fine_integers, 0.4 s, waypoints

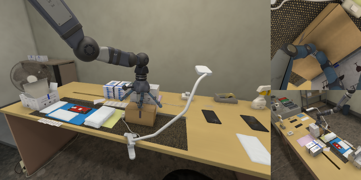R 346 -265 107, -2 2 -100, 100 0 -2, 6, tips 0 -11 146, 115 0 129, 0 10 146, -114 0 129. Base. Camera -277 -440 445, 89 29 -36, 31 -95 0
34607,-26510,10724,-22064,-21962,-2,550,0,-1108,14614,11466,1,12911,25,1042,14618,-11427,0,12908,0,0,0

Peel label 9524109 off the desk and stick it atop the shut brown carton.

34564,-26498,10634,-21806,-21616,218,556,0,-1090,14598,11484,1,12944,25,1074,14634,-11455,1,12884,3,13,1
